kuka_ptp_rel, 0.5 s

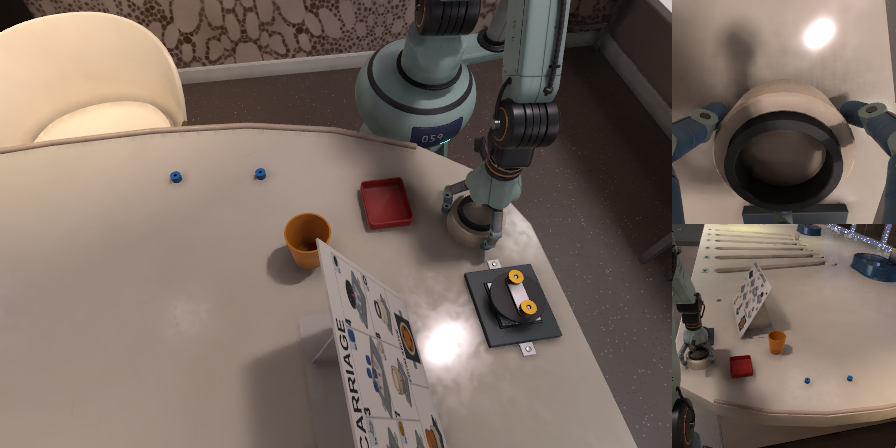R joints 12 19 116 2 39 -64, 418 -91 27, 1 0 -100, 64 77 0, 104, tips 0 -60 147, 52 29 146, -53 30 146. Torso joints 302. Base. Camera 778 -492 723, -51 16 -84, 29 96 1

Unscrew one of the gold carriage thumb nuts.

PTP_REL {A1 0.00, A2 -0.06, A3 0.07, A4 0.00, A5 -0.03, A6 0.00}
GRIP(117.9)
SET_thumb({thumb_x 0.0, thumb_y -4.4, thumb_z 0.1})
SET_index({index_x 4.3, index_y 3.4, index_z 0.1})
SET_middle({middle_x -3.8, middle_y 3.4, middle_z 0.1})
